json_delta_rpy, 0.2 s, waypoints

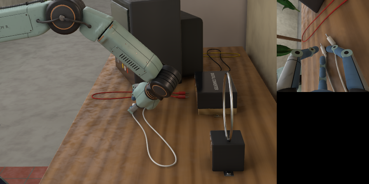R 502 191 20, -44 70 -57, 31 -47 -82, 26, tips 0 -22 146, 18 8 146, -19 10 147. Base. Camera 649 -1134 569, -10 93 -35, 99 8 -6

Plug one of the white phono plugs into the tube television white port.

{"arm": {"position": {"x": -0.5, "y": 0.5, "z": -3.7}, "rotation": {"roll": -0.1, "pitch": 0.3, "yaw": 0.0}, "grip": 0.14, "thumb": {"thumb_x": 0.0, "thumb_y": 4.9, "thumb_z": 0.0}, "index": {"index_x": -4.2, "index_y": 0.0, "index_z": -1.0}, "middle": {"middle_x": 4.8, "middle_y": -1.6, "middle_z": -0.9}}, "base": {"forward": 0.1, "left": -0.1, "turn_left": 0.0}}
